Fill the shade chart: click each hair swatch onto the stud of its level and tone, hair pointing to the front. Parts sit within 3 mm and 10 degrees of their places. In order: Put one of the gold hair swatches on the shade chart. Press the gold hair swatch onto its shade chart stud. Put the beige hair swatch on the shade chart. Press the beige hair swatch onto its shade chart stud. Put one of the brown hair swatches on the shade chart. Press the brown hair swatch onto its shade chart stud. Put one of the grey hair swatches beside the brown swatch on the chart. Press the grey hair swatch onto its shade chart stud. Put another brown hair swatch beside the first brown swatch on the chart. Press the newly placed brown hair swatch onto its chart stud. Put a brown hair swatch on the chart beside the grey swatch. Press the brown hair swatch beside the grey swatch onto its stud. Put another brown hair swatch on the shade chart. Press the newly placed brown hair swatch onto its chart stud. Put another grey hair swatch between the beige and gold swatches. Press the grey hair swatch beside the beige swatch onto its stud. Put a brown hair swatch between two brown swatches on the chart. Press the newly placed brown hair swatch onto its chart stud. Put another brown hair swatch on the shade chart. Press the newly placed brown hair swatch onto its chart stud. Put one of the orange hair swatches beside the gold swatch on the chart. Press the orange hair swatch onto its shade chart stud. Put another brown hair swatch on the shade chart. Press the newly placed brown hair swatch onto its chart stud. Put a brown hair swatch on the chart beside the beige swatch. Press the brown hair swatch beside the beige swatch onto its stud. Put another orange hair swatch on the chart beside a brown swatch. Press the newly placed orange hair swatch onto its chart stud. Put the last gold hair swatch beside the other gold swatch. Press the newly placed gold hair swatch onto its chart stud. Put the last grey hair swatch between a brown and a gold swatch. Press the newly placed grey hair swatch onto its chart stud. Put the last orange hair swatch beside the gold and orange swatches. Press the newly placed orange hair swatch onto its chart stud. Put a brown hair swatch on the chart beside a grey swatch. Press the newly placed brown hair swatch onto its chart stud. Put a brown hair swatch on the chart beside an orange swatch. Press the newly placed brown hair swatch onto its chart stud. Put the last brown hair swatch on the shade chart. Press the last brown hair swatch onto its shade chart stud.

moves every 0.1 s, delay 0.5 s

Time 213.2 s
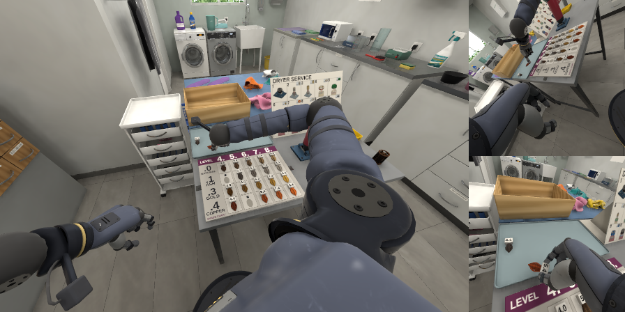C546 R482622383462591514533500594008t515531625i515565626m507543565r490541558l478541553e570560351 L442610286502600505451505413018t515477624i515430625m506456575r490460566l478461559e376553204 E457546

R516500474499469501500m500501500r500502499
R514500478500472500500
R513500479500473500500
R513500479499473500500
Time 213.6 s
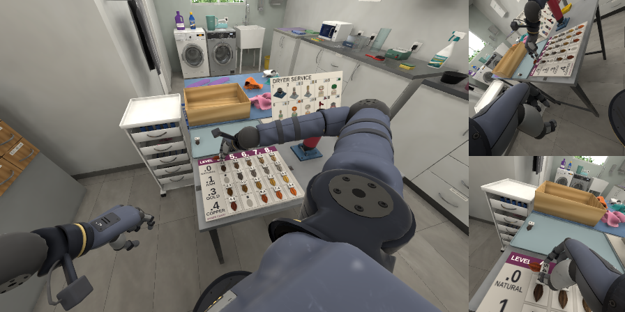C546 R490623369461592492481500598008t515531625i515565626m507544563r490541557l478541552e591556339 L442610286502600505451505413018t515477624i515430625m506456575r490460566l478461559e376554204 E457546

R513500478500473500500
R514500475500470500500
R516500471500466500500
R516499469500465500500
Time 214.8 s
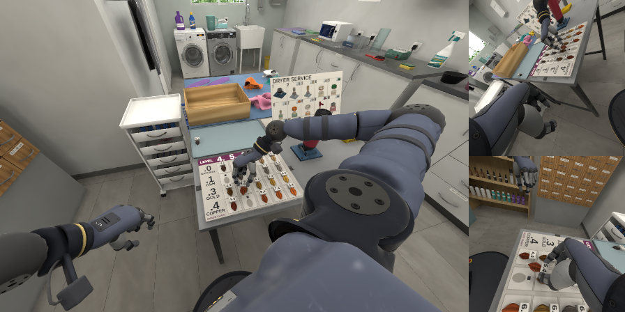C546 R511622335499591460400500504009t515531625i515565626m507545563r490543556l478542551e604553327 L442610286502600505451505413018t515477624i515430625m506456575r490460566l478461559e376554204 E457546

hold
R500501500
hold
hold
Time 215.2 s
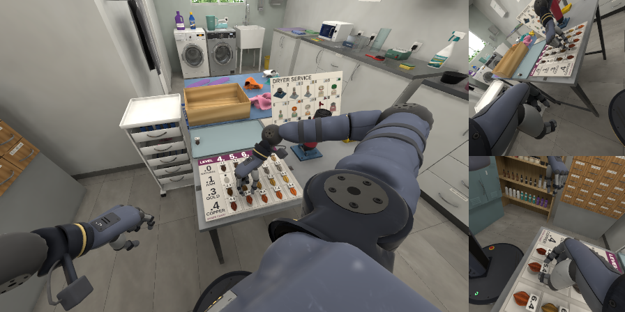C546 R515626328510591461403500476009t515531625i515565626m507545563r490543556l478542551e602554330 L442610286502600505451505413018t515477624i515430625m506456575r490460566l478461559e376554204 E457546

R500501500499502500500
R501503500499504500500
R501505501499503500500
R500506500t500510497i502489497
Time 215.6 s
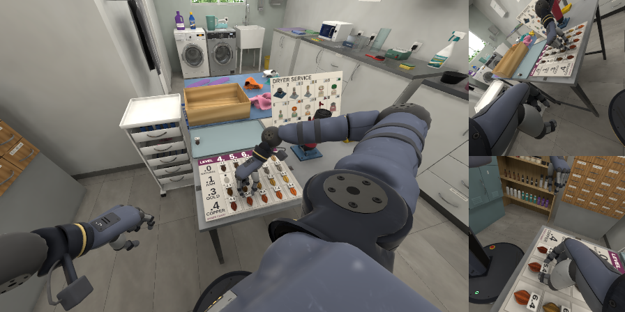C546 R516628327510591461403500475009t515531625i515565626m507545563r490543556l478542551e601554330 L442610286502600505451505413018t515477624i515430625m506456575r490460566l478461559e376554204 E457546

R500505500t500504499i501495499
R500503500t500499500i500501500
R500502500t500498500i500502500
Rt500497500i500503500
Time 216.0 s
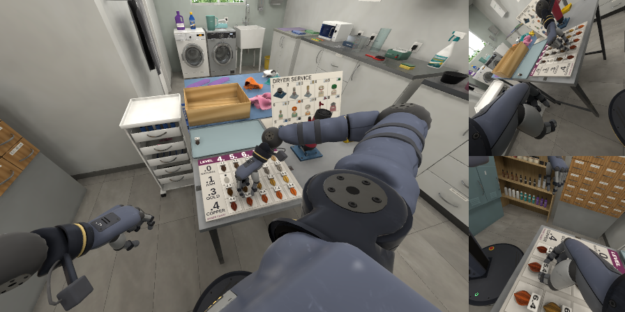C546 R516629327509591460403500478009t515531625i515565626m507545563r490543556l478542551e602554330 L442610286502600505451505413018t515477624i515430625m506456575r490460566l478461559e376554204 E457546

Rt500496500i500504500
R500499500t500493500i500505500m500499504r500498504l501498502
R500494499i500503500m500500506r500499503l500499503
R500489499i500501500m500500506r500498507l501498505
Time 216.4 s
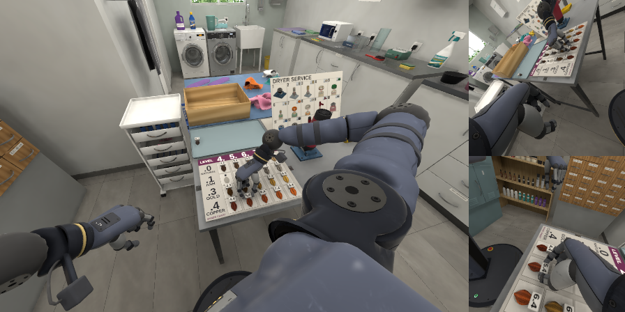C546 R516631328509591459402500479010t515530625i515565626m507545563r490543556l478542551e601554330 L442610286502600505451505413018t515477624i515430625m506456575r490460566l478461559e376554204 E457546

R499488499502500500500t500499500m500500506r500500504l500499503
R497489499506500502500t500501500i500499500m500499504r500500504e507501492 Le499500500
R493493496515499506500m500499504r500500502l500500502e511500487 Le499500500
R490497493524499509500r500500502e514497483
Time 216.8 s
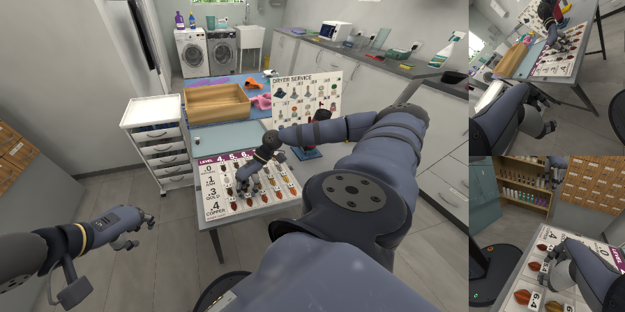C546 R516631328509591459402500479016t515526625i515570626m507545564r490543556l478542551e601554330 L442611286502600505451505413018t515477624i515430625m506456575r490460566l478461559e376553204 E457546

R489500493524499510500r500500502
R491502494519499509500m500500501r500500502l500500502
R495505497511499505500r500499501
R498507499r500499501
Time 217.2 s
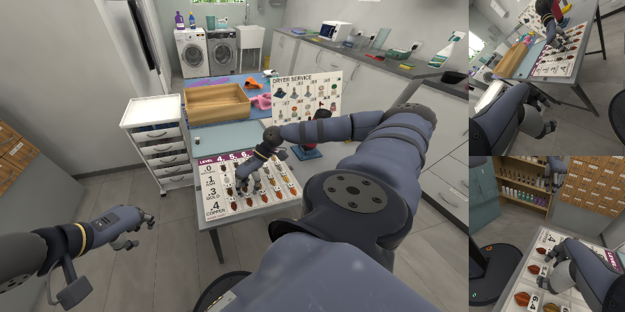C546 R515626327508593463402499478020t515522625i515571626m507544571r490542562l478540556e603553328 L442610286502600505451505413018t515477624i515430625m506456575r490460566l478461559e376553204 E457546

R500508500l501499501
R501511500
R500513500t499500500
R500514500
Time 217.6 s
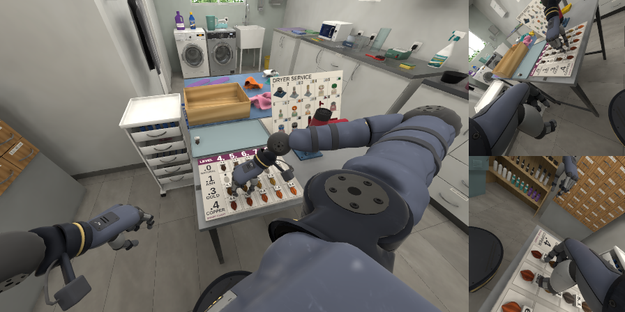C546 R510626326495600495403494476019t515523625i515571626m507543574r490541565l478540558e608551322 L442609286502600505451505413018t515477624i515430625m506456575r490460566l478461559e376553204 E457546

R500514501
hold
hold
R500509500
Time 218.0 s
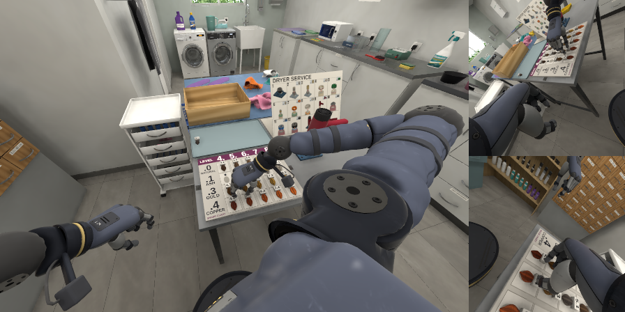C546 R510627326494600499403494475019t515523624i515571626m507543574r490540566l479539560e608551323 L442610287502600505451505413018t515477624i515430625m506456575r490460566l478461559e376553205 E457546

R500505500t499500501
R500501500
R500497500
R500494500
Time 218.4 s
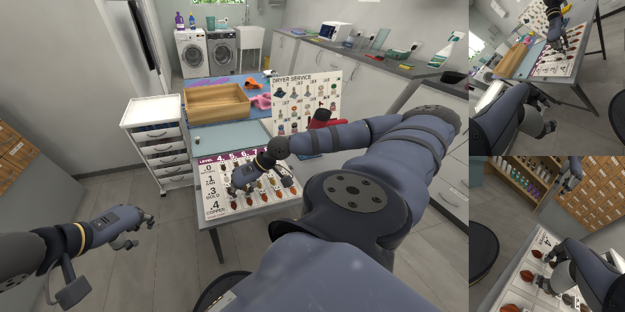C546 R510627327495600499403495475019t515523624i515571626m507543574r490540566l479539560e607551324 L442610287502600505451505413018t515477624i515430625m506456575r490460566l478461559e376553205 E457546

R499491501
R496489507501500501500
R491490514502501501500
R483494526504501500500
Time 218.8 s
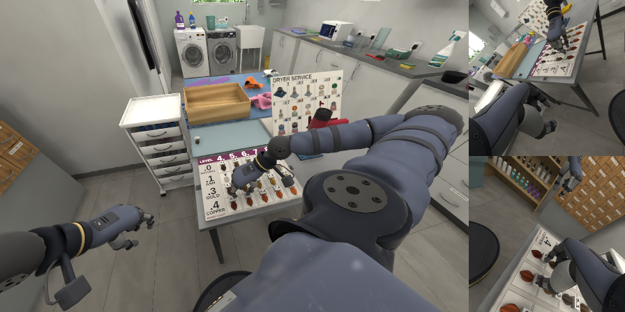C546 R510626326495600499403495475018t515524624i515571626m507543574r490540566l479539560e608551322 L442609286502600505451505413018t515477624i515430625m506456575r490460566l478461559e376553204 E457546

R475499537505501500500
R469501546506501501500
R465500552507501501500e468506532
R464500555508501501500e464503532
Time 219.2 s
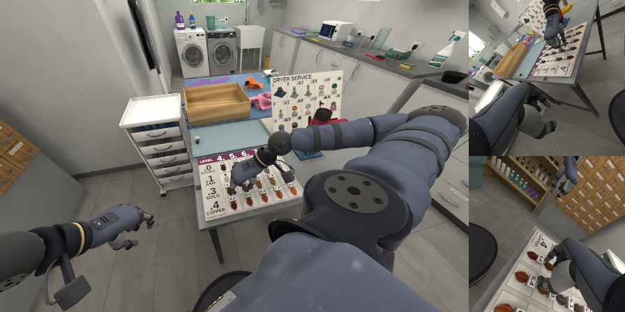C546 R509622328493600499403493475019t515523625i515571626m507543574r490540566l479539560e608551322 L442609286502600505451505413018t515477624i515430625m506456575r490460566l478461559e376552204 E457546

R463500555509501501500e462502530
R463500555509501501500e461502527
R463500555509502500500
R464500555509502500500
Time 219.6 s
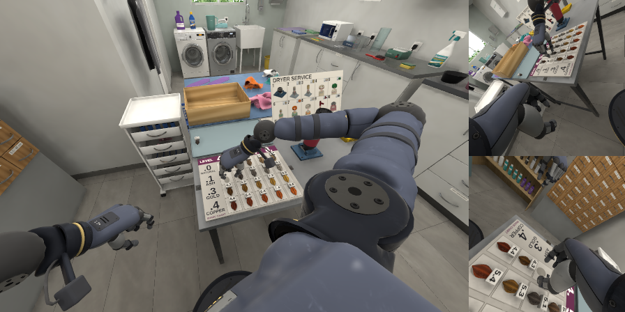C546 R499622343493600506403494476019t515523625i515571626m507543574r490540566l479539560e600554332 L442609286502600505451505413018t515477624i515430625m506456575r490460566l478461559e376553204 E457546

R464501555509501501500
R464501555509501501500
R465501554509501501500e453505513
R468502549508501501500
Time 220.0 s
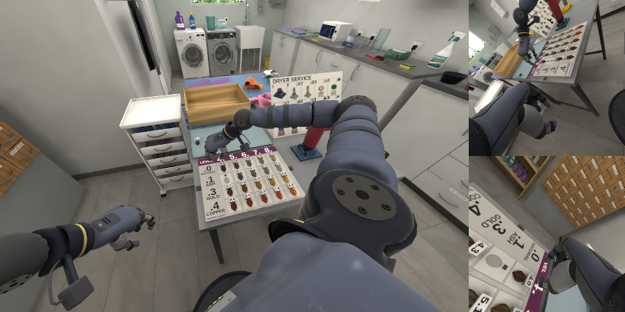C546 R481623370492598519403496477019t515523625i515571626m507543574r490540566l479539560e583556345 L442611286502600505451505413018t515477624i515430625m506456575r490460566l478461559e376553204 E457546

R472504542507501500500
R481509530505501500500
R489512519
R496512509502500500500
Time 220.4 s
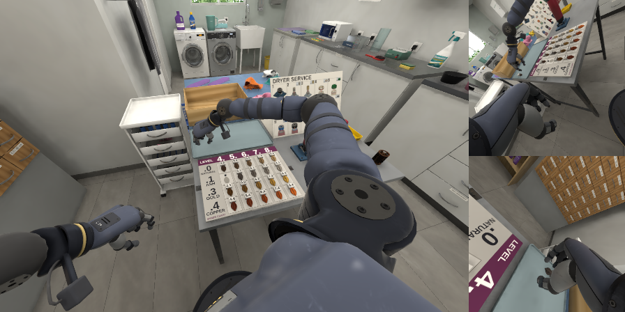C546 R465623395492595531402499479019t515523625i515571626m507543574r490540566l479539560e564559353 L442610286502600505451505413018t515477624i515430625m506456575r490460566l478461559e376553204 E457546

R499509503502500500500
hold
R500501500
hold
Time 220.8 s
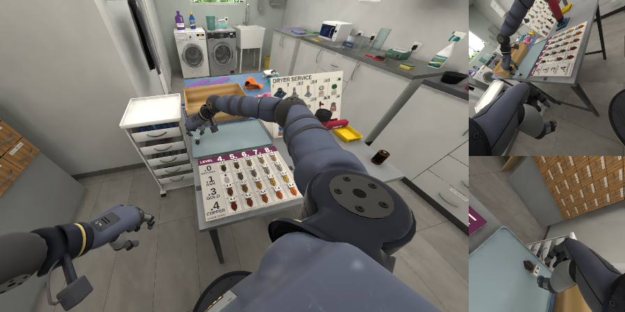C546 R454625411492592538402500480019t515523625i515571626m507543574r490540566l479539560e546562356 L443610286502600505451505413018t515477624i515430625m506456575r490460566l478461559e376553204 E457546

hold
R500505500
R500510500
R500512499
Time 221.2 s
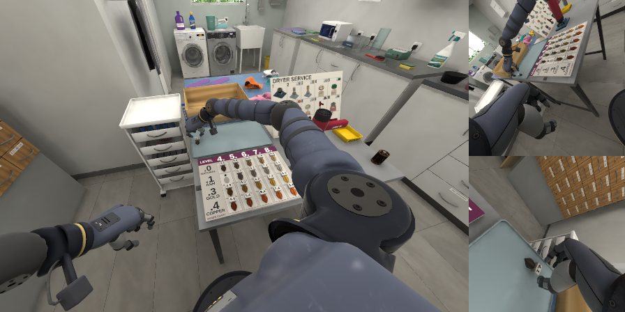C546 R453628413492591540402500480019t515523625i515571626m507543574r490540566l479539560e542565356 L442610286502600505451505413018t515477624i515430625m506456575r490460566l478461559e376553204 E457546

R500510499
R500505500
Rt501505500i500495500
Rt501506500i500494500
Rt500506500i500494500
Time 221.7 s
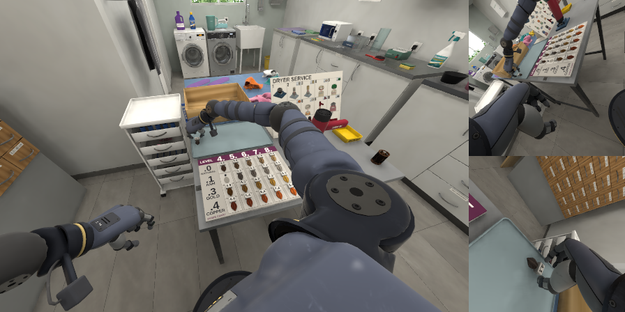C546 R453631413492591540402500480019t515523625i515571626m507543574r490540566l479539560e542566356 L442610286502600505451505413018t515477624i515430625m506456575r490460566l478461559e376553204 E457546

Rt500505500i500493500
R501498500t500500499i500497500
R501493500t501504498i501494498l500500499
R501488499t501509497i502490496m500500497r500500497l500500498
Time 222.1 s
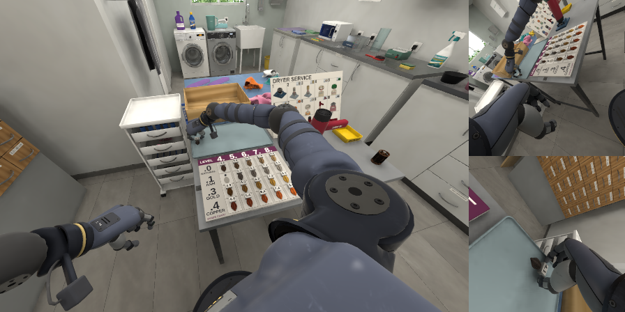C546 R453633413492591540402500480016t515525625i515568626m507543574r490540566l479539560e541568355 L442610286502600505451505413018t515477624i515430625m506456575r490460566l478461559e376553204 E457546

R504482493t501513497i502489496l501500497e511486502
R509479486500499500500m500500497r500500497e521482501
R518482475m500500497r500500497l501501497
R525488463m500500497r500500497
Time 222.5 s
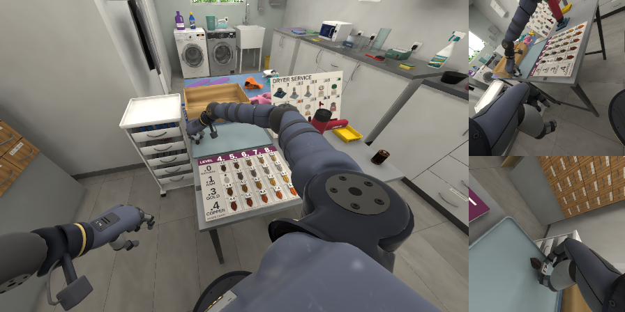C546 R454633413492591540402500480011t515528625i515564626m507543574r490540566l479539560e542568355 L442610286502600505451505413018t515477624i515430625m506456575r490460566l478461559e376553204 E457546

R531494454500499500500m500500497l500500498
R535498448m500500497r500500497l500500498
R537500445499498500500
R537501444m500500497r500501497l500501498e545494481
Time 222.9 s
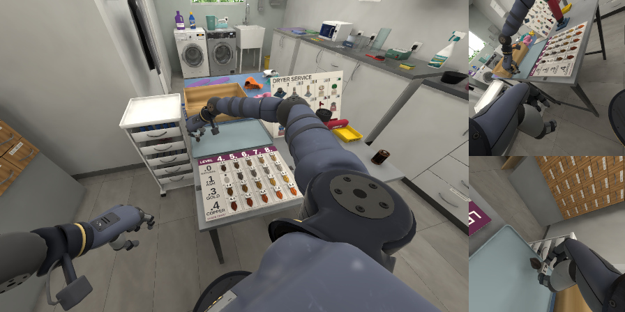C546 R457624408492591540402500479009t515529624i516563625m507544571r490540563l479539557e547562356 L443610286502600505451505413018t515477624i515430625m506456575r490460566l478461559e376553204 E457546

R537501445499499500500
R536500446499499500500m500500497l500501498
R533503451499498499500m500501498r499501499
R527505459
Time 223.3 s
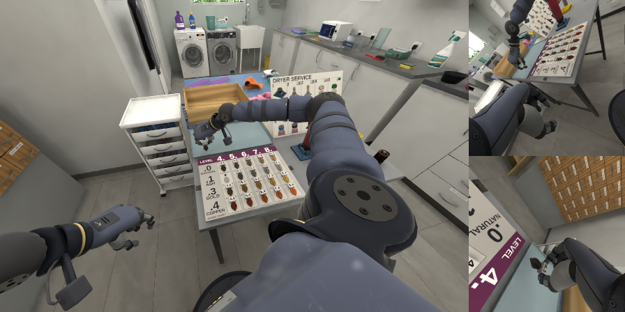C546 R470622388491591540402500478009t515529624i516563625m507544567r490540560l479540554e567557352 L442610286502600505451505413018t515477624i515430625m506456575r490460566l478461559e376553204 E457546

R519509471
R512512482m500501499r500501499l500501499
R506512491500500500500
R502510497
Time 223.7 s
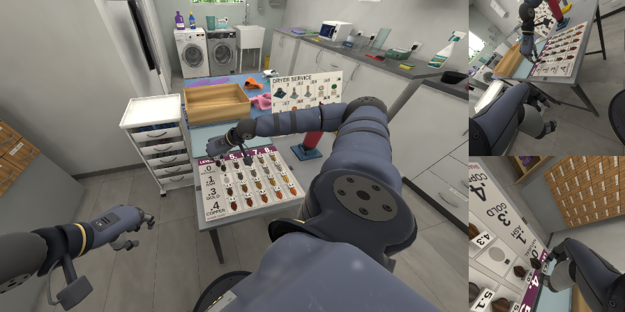C546 R484622366490591540403499476009t515529624i516563625m507544565r490541557l479540552e587556342 L442610286502600505451505413018t515477624i515430625m506456575r490460566l478461559e376553204 E457546

hold
R500502500
hold
hold
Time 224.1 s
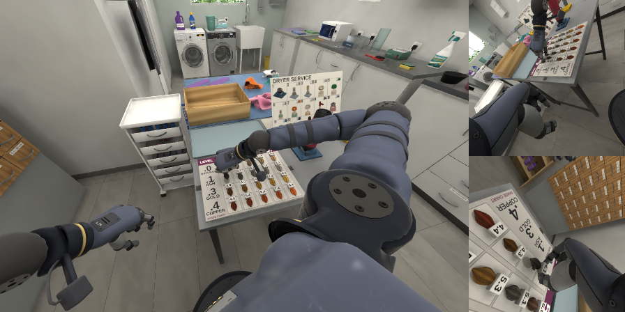C546 R494626352490591539403500475010t515529624i516563625m507545563r490542556l478541551e596556335 L442610286502600505451505413018t515477624i515430625m506456575r490460566l478461559e376553204 E457546

R499502501499501500500
R498504502498502499500
R499505501
R500505500500501500500t501509498i501492498
R500504500t500503499i500497499
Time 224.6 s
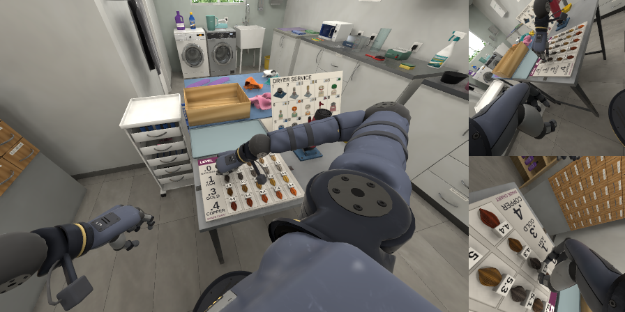C546 R494628352490591540403500475010t515529624i516563625m507545562r490542556l478542550e596556335 L442610286502600505451505413018t515477624i515430625m506456575r490460566l478461559e376553204 E457546

R500503500t500499500i500501500
Rt500498500i500502500
Rt500497500i500503500
R500500500t500496500i500504500
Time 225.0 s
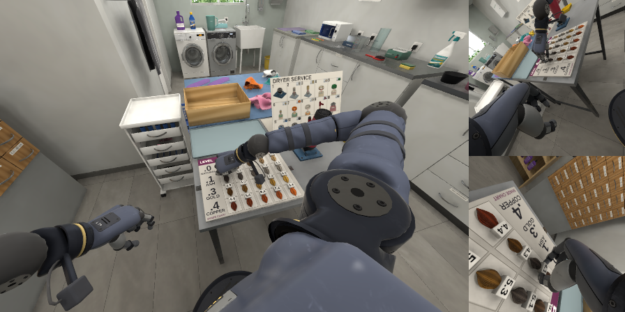C546 R493630352491592538403500477010t515529624i516563625m507545562r490542556l478542550e595556336 L442610286502600505451505413018t515477624i515430625m506456575r490460566l478461559e376553204 E457546

R500498500t500496500
R500493500i500504500
R500488500i500502500m500499504r500498502l500499501
R499488500497500500500m500498507r500498506l501498505
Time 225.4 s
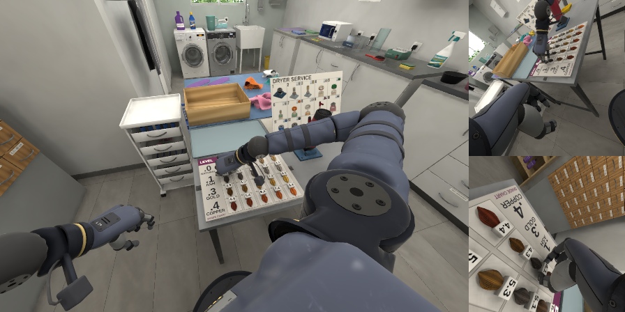C546 R493631353491592538403500477013t515528624i516565625m507545562r490542556l478542550e594557337 L442610286502600505451505413018t515477624i515430625m506456575r490460566l478461559e376553204 E457546

R497490500493499499500m499499508r500500505l500498504
R493494501486499499500m499499507r500500504l501499506
R490498502480498498500m500500505r500500502
R489499502478498498500m500500502r500500502l501499504
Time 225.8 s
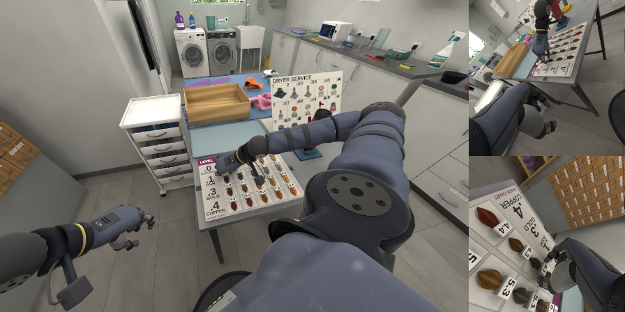C546 R493630352491592538403500477019t515524624i516569625m507545562r490542556l478542550e595556336 L442610286502600505451505413018t515477624i515430625m506456575r490460566l478461559e376553204 E457546

R490501500480498499500m500500502r500500502l500500502
R493504499486498499500r500500502l500500502
R497507499493499500500r500500502
R499508499
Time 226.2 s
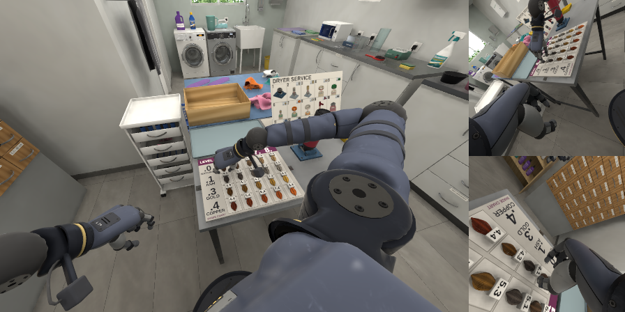C546 R492626352492596527403498477019t515523624i516570625m506544571r490541561l478540555e594556337 L442610286502600505451505413018t515477624i515430625m506456575r490460566l478461559e376553204 E457546

R501511499t500501500r500499501
R501514500r500499501e496499503
R500516500e496501502
R500517500t500502501e497503502
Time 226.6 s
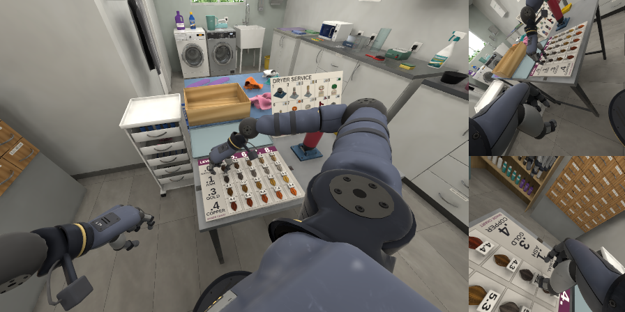C546 R488627352494600500404494474019t515523624i516570625m506543574r490541564l478539559e587557342 L442610286502600505451505413018t515477624i515430625m506456575r490460566l478461559e376553204 E457546

R501517499t500502501
hold
Rt500502501
hold
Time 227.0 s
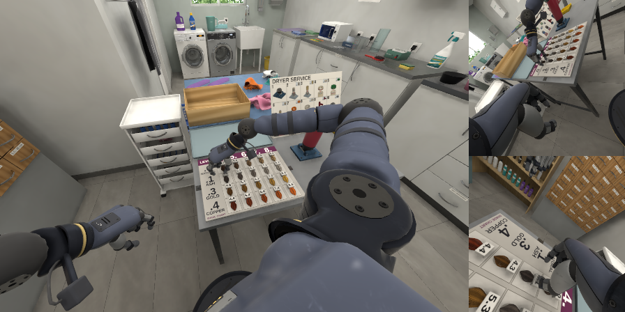C546 R487628352493600499404493474019t514522624i516570625m506543574r490540565l478539560e586557344 L442610287502600505451505413018t515477624i515430625m506456575r490460566l478461559e376553205 E457546

R501514499t499503501
R501509499t499503502
R500504499
R500500499
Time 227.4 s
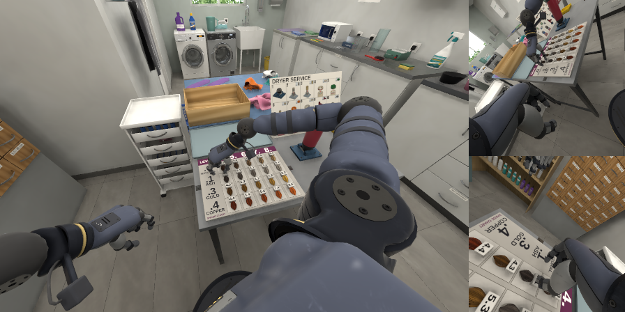C546 R487628353494600499403494475019t516522624i516570625m506543574r490540566l479539560e585556345 L442610287502600505451505413018t515477624i515430625m506456575r490460566l478461559e376553205 E457546

R500496499t499502500
R501490499
R502481497t500494499i499505500
R502470494500500500500t500485499i499513500
R504461490t500477499i499521500
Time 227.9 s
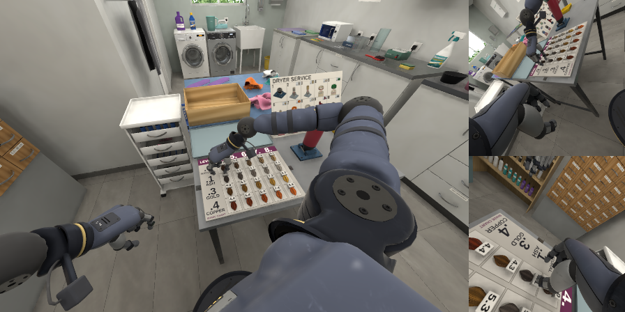C546 R488627352495600499403495475018t515523625i516570625m506543574r490540566l479539560e586556344 L442610287502600505451505413018t515477624i515430625m506456575r490460566l478461559e376553205 E457546

R506454484500500499500i500517500
R508449479500500498500
R510446475501500498500
R511445472501500498500
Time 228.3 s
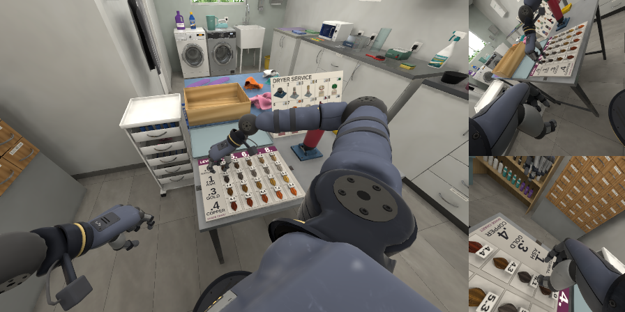C546 R488623351493600498404493474018t515524625i515571625m506543574r490540566l479539560e588556342 L443610286502600505451505413018t515477624i515430625m506456575r490460566l478461559e376553204 E457546

R511444471500500498500
R510445472499500497500
R510447473
R509453476500500498500
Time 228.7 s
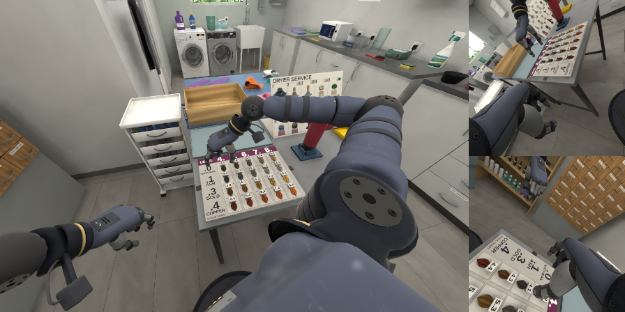C546 R491603345495600498404494474050t515503625i515591625m506543574r490540566l479539560e593553338 L442610286502600505451505413018t515477624i515430625m506456575r490460566l478461559e376553204 E457546

R507462480
R505473486
R502485493499499499500
R500494498
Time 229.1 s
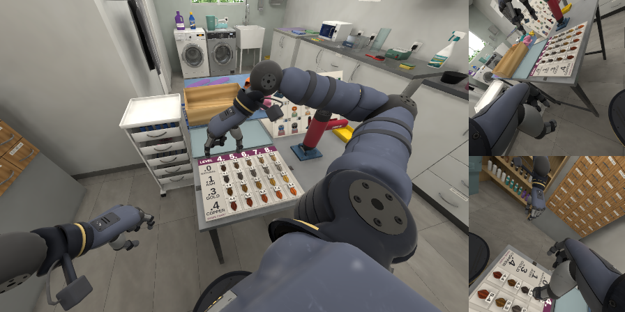C546 R496578333498600500403498475051t515501624i515592625m506543574r490540566l479539560e596551336 L442610286502600505451505413018t515477624i515430625m506456575r490460566l478461559e376553204 E457546

R500499500
hold
hold
hold
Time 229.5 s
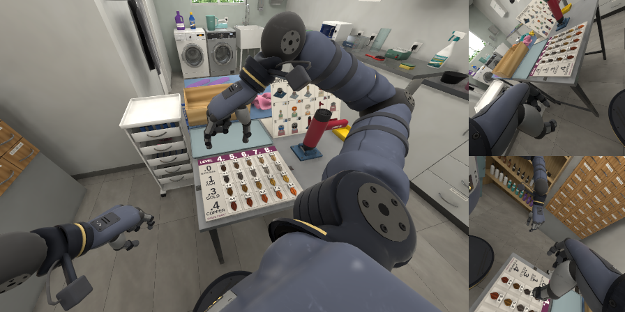C546 R499561324499600501403499475051t515501624i515592625m506543574r490540566l479539560e593548338 L442610286502600505451505413018t515477624i515430625m506456575r490460566l478461559e376553204 E457546

hold
hold
hold
hold
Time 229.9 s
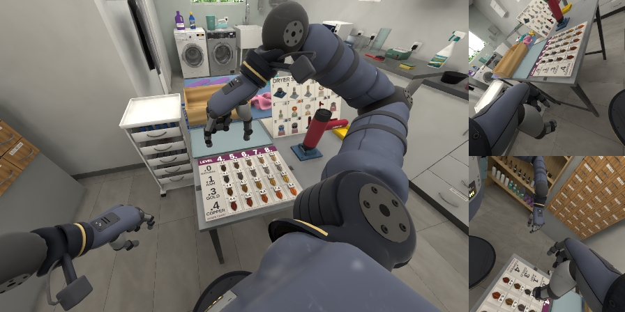C546 R499560323500600500403500474051t515501624i515592625m506543574r490540566l479539560e592547338 L443610286502600505451505413018t515477624i515430625m506456575r490460566l478461559e376553204 E457546

hold
hold
hold
hold
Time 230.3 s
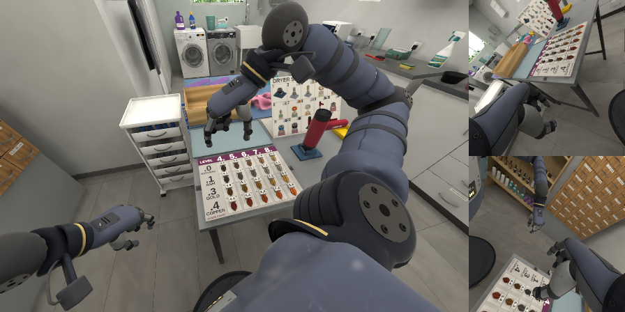C546 R499560323500600500403500474051t515501624i515592625m506543574r490540566l479539560e592547338 L442610286502600505451505413018t515477624i515430625m506456575r490460566l478461559e376553204 E457546

hold
hold
hold
hold
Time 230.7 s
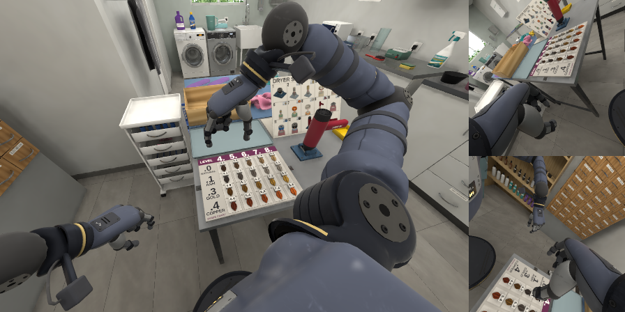C546 R499560323500600500403500474051t515501624i515592625m506543574r490540566l479539560e592547338 L442610286502600505451505413018t515477624i515430625m506456575r490460566l478461559e376553204 E457546

done
